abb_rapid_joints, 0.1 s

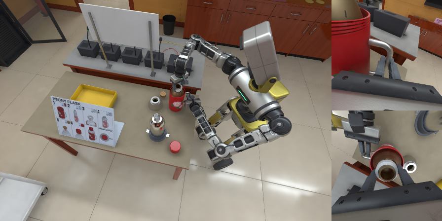R joints 93 69 -82 120 96 -98 -55, 367 -281 244, 0 0 -100, 96 29 0, 56. L joints 51 1 -93 88 -101 18 -30, 269 -274 110, -14 -93 -34, -99 15 0, 12. Torso joints 365. Base. Camera 702 365 1089, -19 -50 -85, -94 33 2
T_ROB_R: MoveAbsJ [93.1,69.0,-82.3,120.3,96.3,-98.3,-54.7], vmax, fine, tool0;
T_ROB_R: g_MoveTo 56.4;
T_ROB_L: MoveAbsJ [51.2,0.7,-92.6,88.2,-100.8,18.3,-29.9], vmax, fine, tool0;
T_ROB_L: g_MoveTo 11.7;
Set_torso [364.8];
Set_base [0.0,0.0,0.0];

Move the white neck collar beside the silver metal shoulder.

T_ROB_R: MoveAbsJ [95.3,68.3,-80.4,119.3,98.8,-101.4,-54.5], vmax, fine, tool0;
T_ROB_R: g_MoveTo 42.2;
T_ROB_L: MoveAbsJ [51.3,0.7,-92.6,88.2,-101.1,18.4,-29.6], vmax, fine, tool0;
T_ROB_L: g_MoveTo 0.0;
